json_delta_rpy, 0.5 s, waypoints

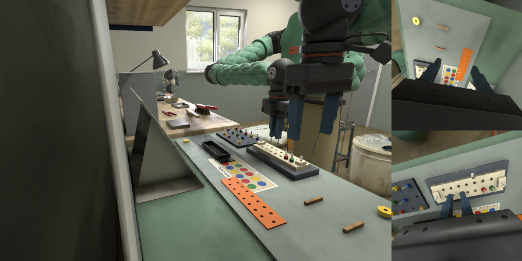R 709 285 960, 1 0 -100, 20 98 0, 18. L 921 512 1073, 0 0 -100, 98 -20 0, 72. Base. Camera 1299 706 1193, -50 -81 -30, -84 54 -3

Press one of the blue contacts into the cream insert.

{"right": {"position": {"x": -63.1, "y": -126.5, "z": -10.4}, "rotation": {"roll": -0.1, "pitch": 0.2, "yaw": 0.0}}, "left": {"position": {"x": -0.2, "y": 0.4, "z": 0.0}}}
